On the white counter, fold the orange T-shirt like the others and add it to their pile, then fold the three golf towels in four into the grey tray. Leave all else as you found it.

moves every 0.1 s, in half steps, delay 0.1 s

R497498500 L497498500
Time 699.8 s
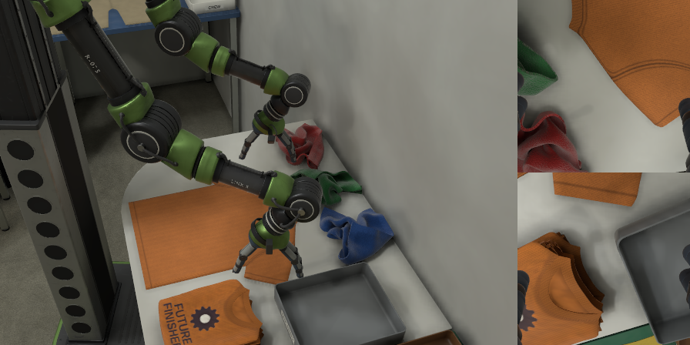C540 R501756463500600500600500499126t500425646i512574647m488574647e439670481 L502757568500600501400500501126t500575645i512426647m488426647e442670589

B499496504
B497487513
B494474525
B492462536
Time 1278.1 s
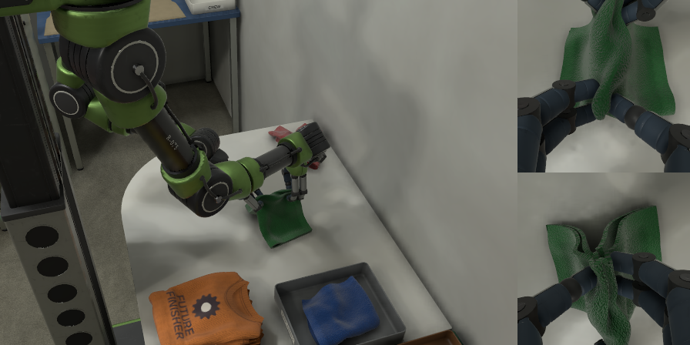C540 R518761533496600497535499406006t500488642i512512644m488512644e465689460 L495760524551581528536510407005t500511642i512488644m488489644e380691549

R510460480502516501500 L506460492503516500500
R514460475502520501500 L508460493503520500500
R516460472502522501500 L510460493503522500500
R518462471503524500500 L512462491502524501500
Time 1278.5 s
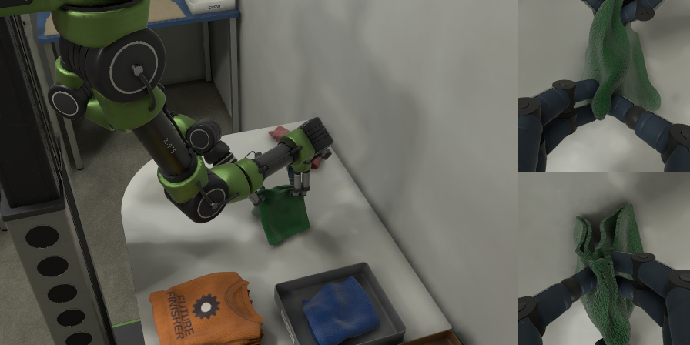C540 R520754530495600498526500403006t500488642i512512644m488512644e463690457 L496754523553581524527511404005t500511642i512488644m488490644e380691548

R520464467503526500500 L513464490503526500500
R520470465503528500500t500523487 L516468489503528500500
R521472463503528500500 L517472488504530501500
R522474461504530501500i500481491 L520474487504530501500
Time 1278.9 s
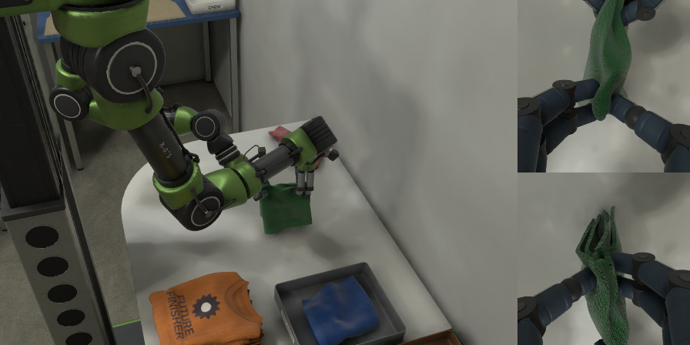C540 R523749525494600500514501401006t500489642i512512644m488512644e461692453 L498749522556581518514512402004t500511642i512488644m488490644e381692546

R522478461504528501500 L519478485504528501500
R515484471503520500500 L514486488503520500500
R508492483503512500500m500481491 L508492493
hold
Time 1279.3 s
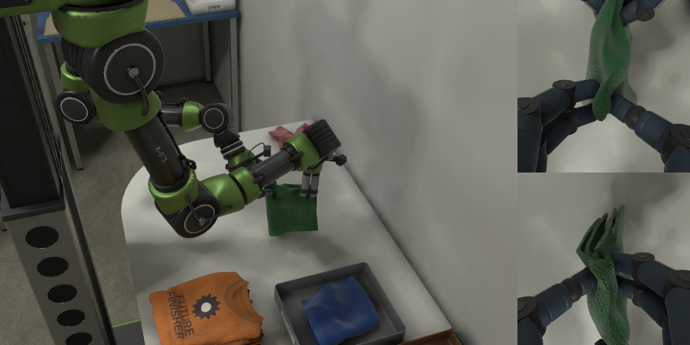C540 R526746519495600504498503400005t500489642i512511644m488511644e459693449 L502745520558581511498515401004t500511642i512489644m488491644e384693545

hold
hold
hold
hold
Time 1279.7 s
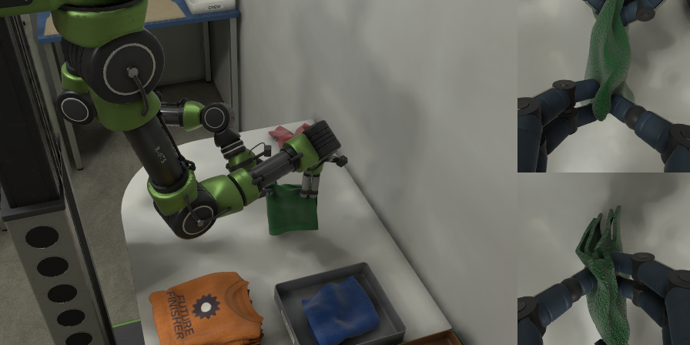C540 R526746519495600504496504400005t500489642i512511644m488511644e458693449 L502745520558581510498515401004t500511642i512489644m488491644e385693544

hold
R508492483501512498500 L507492490503512500500
R517486465503522500500 L518486483506522499500
R526484450506532499500 L528482476506532499500
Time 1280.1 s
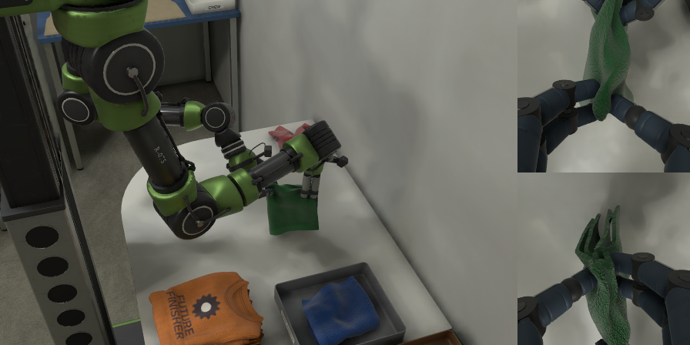C540 R527745518495600504495504400005t500489642i512511644m488511644e458693449 L502745519558581510496515401004t500511642i512489644m488491644e385693544

R531484440507536500500 L534482473507536500500
R532484436508538499500 L538484471508538499500
R533484434507538498500 L540484468507538498500
R531486433507538498500 L541486466507538498500
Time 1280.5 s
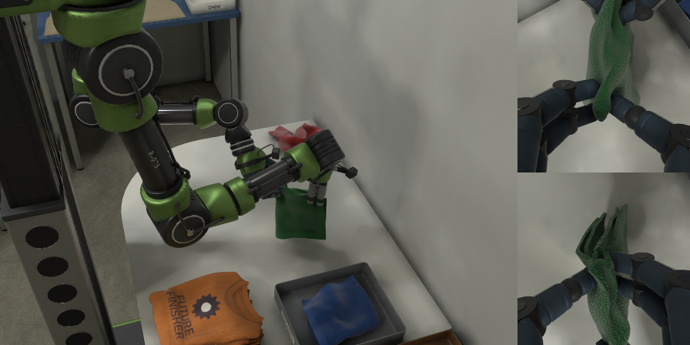C540 R532743508496599510474508404005t500489642i512511644m488511644e455694444 L509742514560580501475519405004t500511642i512489644m488491644e393695543

R531488433508538496500 L542488465507538498500
R530492432505536496500 L542490465507536498500
R531494433505536496500i500482492 L544492463507534498500
R530496435505534496500 L544494463505534496500i500519491
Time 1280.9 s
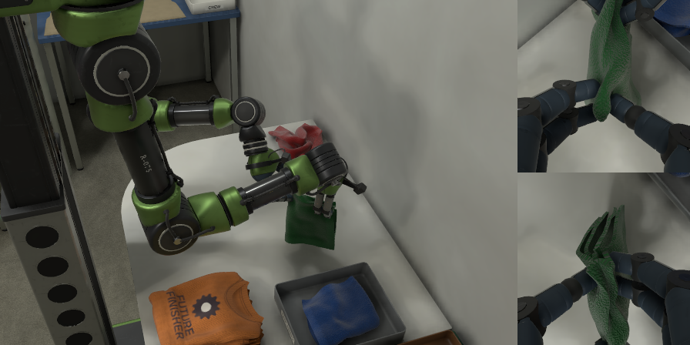C540 R538741497500599514455512412005t500489642i512511644m488511644e451695441 L516741508560579491456523413003t500510642i512489644m488491644e403696542

R529496436505534496500 L542498462505534496500
R529498436504532495500t500523487 L543498460505532496500
R527498435502532497500 L542498459504530498500
R527498435502530497500 L543498457504530498500
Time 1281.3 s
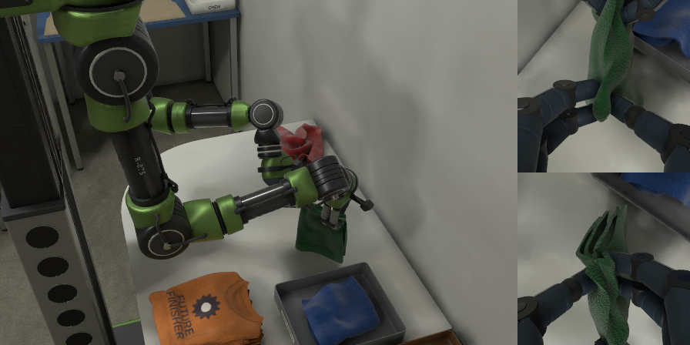C540 R543741487505599516439516422004t500489642i512511644m488511644e447695438 L524740501559579483442527423003t500510642i512489644m488491644e414695540

R527498435502530497500i500482491 L543498457502530497500
R527498435504530495500 L544498456502530497500
R527500435504530495500 L544498456502530497500
R527500435502530494500 L545498454502528497500
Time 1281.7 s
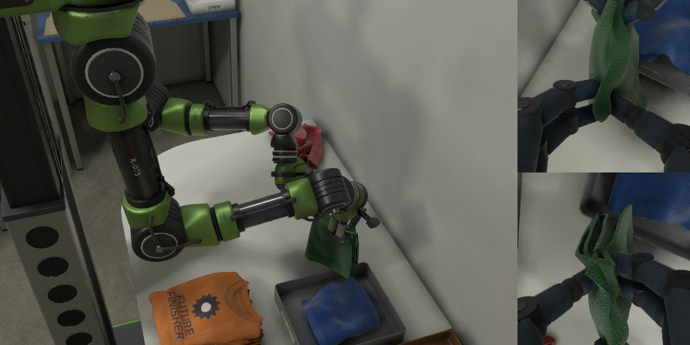C540 R548740476509598517428518434004t500490642i512511644m488511644e445695437 L531740494557578474430529435003t500510642i512489644m488492644e426694537

R527498435501530496500 L547498453504528495500
R529498436501528496500 L545498451502528497500
R528498438502526497500 L545498451502526497500
R526498440502526497500 L544498453502524497500
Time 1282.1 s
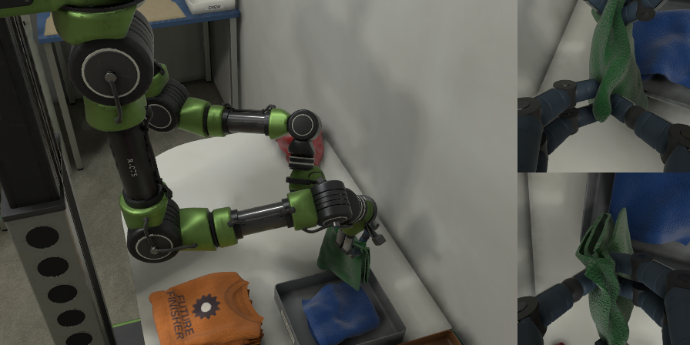C540 R552741465514598516418521446004t500490642i512511644m488511644e444696436 L539740485553578466421531447003t500510642i512489644m488492643e437690534

R525498441501524496500 L543498455502524497500
R524498443501524496500 L540498455501522496500
R521498446500520497500 L539498456501520496500
R521498450501520498500 L536498460500518497500
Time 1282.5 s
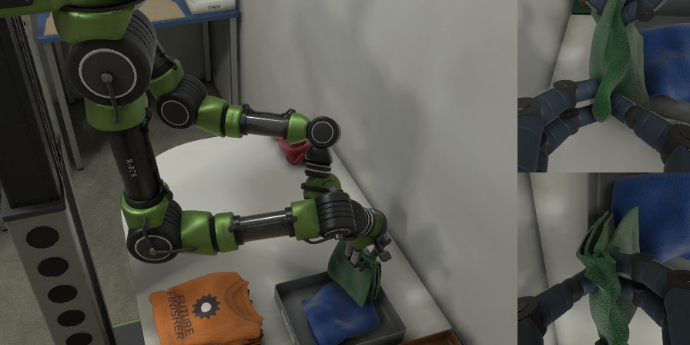C540 R557741455518597515412523458004t500490642i512511644m488511644e445696436 L546740477550577460415533459003t500510642i512489644m488492643e449685530

R520498455500518497500 L532498464501516498500
R516498459500516497500 L527498468501514498500
R514498465500512497500 L524498473501512498500
R509498472501510498500 L518498476501510498500
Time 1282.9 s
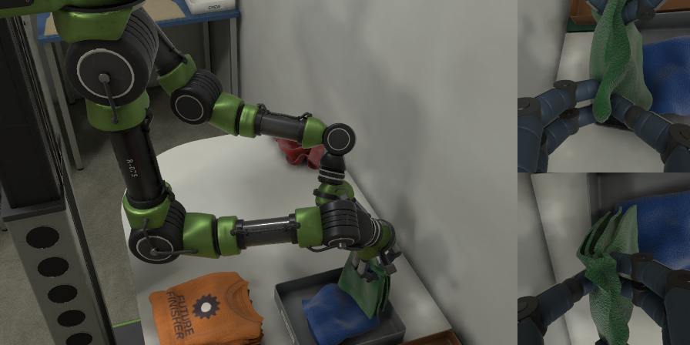C540 R560741448521597513409524467004t500490642i512511644m488511644e446695436 L552740471547577456412534467003t500510642i512489644m488492643e458679526

R507498478500508500500 L515498481501508498500
R505498484500508500500 L510498487
R503498490i500481491 L505498494500504500500
R502498494m500481491
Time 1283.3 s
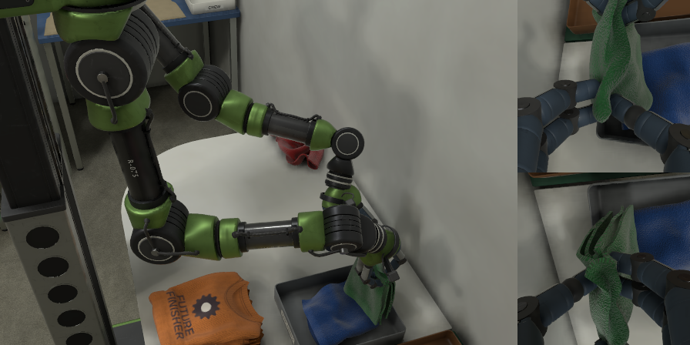C540 R562741444521597513408524470004t500490641i512511644m488511644e447695435 L554740467545577454411535471002t500510642i512489644m488492643e463674523

L500498500
hold
hold
hold
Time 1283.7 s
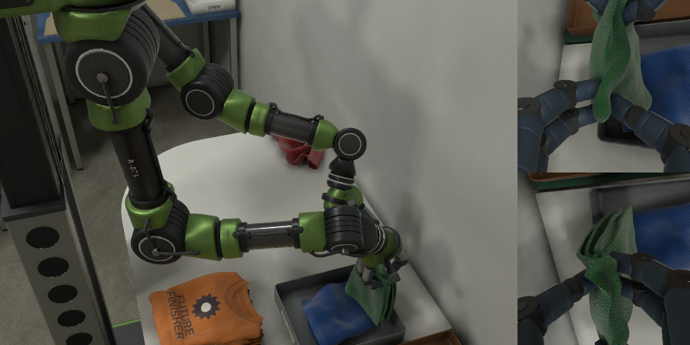C540 R562741444521597512407524471004t500490642i512510644m488511644e447695435 L555740467545577454411535472002t500510642i512489644m488492643e465673523

hold
hold
hold
hold
